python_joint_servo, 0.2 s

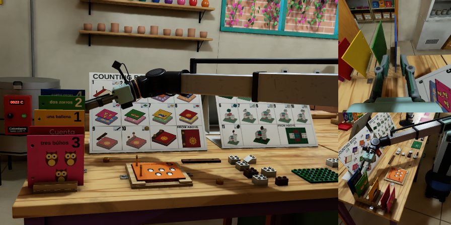R joints 46 87 209 206 66 -48 105, 874 -625 1036, 94 1 -34, 1 -100 0, 26. Torso joints 666. Camera 870 413 1202, -23 -96 -17, -97 23 5
arm.servo_j([0.799, 1.521, 0.209, 0.206, 1.148, -0.840, 1.824])
arm.gripper.move(0.026)
torso.move(0.666)

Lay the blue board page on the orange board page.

arm.servo_j([0.782, 1.513, 0.217, 0.214, 1.149, -0.821, 1.824])
